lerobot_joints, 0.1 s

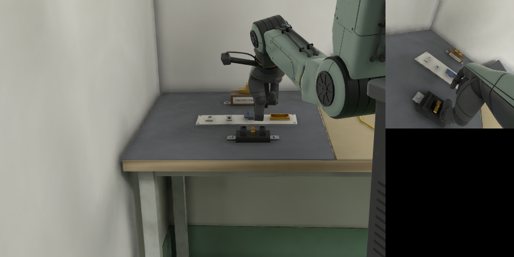R joints 3 5 97 -12 -67 23, 618 -47 866, 1 3 -100, 91 -41 -1, 19, tips 22 30 129, 23 83 131, 8 52 89, -13 48 79. Torso joints 748. Camera -588 501 1300, 90 -28 -33, -31 -95 -5
{"j1.pos": 3.0, "j2.pos": 5.3, "j3.pos": 96.6, "j4.pos": -12.1, "j5.pos": -67.3, "j6.pos": 23.1, "grip.pos": 16, "thumb_x.pos": 22.4, "thumb_y.pos": 29.8, "thumb_z.pos": 128.8, "index_x.pos": 22.9, "index_y.pos": 83.0, "index_z.pos": 130.9, "middle_x.pos": 8.0, "middle_y.pos": 52.1, "middle_z.pos": 88.8, "ring_x.pos": -13.1, "ring_y.pos": 48.1, "ring_z.pos": 78.7, "t1.pos": 748.5}

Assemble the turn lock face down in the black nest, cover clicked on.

{"j1.pos": 6.8, "j2.pos": 9.5, "j3.pos": 91.4, "j4.pos": -10.6, "j5.pos": -65.7, "j6.pos": 19.7, "grip.pos": 16, "thumb_x.pos": 22.5, "thumb_y.pos": 29.6, "thumb_z.pos": 128.8, "index_x.pos": 22.9, "index_y.pos": 83.1, "index_z.pos": 130.8, "middle_x.pos": 8.0, "middle_y.pos": 52.2, "middle_z.pos": 89.1, "ring_x.pos": -13.4, "ring_y.pos": 48.4, "ring_z.pos": 79.4, "t1.pos": 748.4}
